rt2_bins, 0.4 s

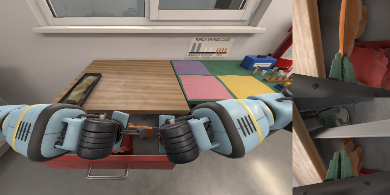R 473 -62 760, 59 4 -81, -81 4 -59, 4. L 481 83 774, 61 -10 -79, -75 27 -61, 4. Base. Head 0 42. Camera 247 0 1146, 74 0 -67, 0 -100 0

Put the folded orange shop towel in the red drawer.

0 125 127 126 129 134 128 255 124 127 126 129 137 124 255 128 128 128 128 128
